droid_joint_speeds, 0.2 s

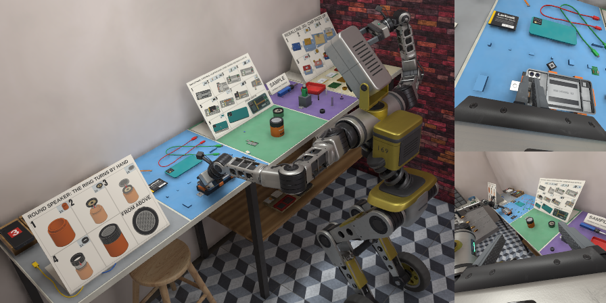R joints 64 63 11 107 -58 97 -2, 325 -287 365, 47 82 -34, 87 -50 0, 110. L joints 69 108 -75 98 -79 39 -8, 413 585 49, 71 5 -70, 7 -100 0, 9. Torso joints 260. Base. Camera -895 1369 1125, 69 -49 -53, -64 -76 -13

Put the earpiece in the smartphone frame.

[0.00, 0.00, 0.00, 0.00, 0.00, 0.00, 0.00, 0.00, 0.00, 0.00, 0.00, 0.00, 0.00, 0.00, 0.00, 0.78, 0.000, 0.000, 0.000, 0.00]
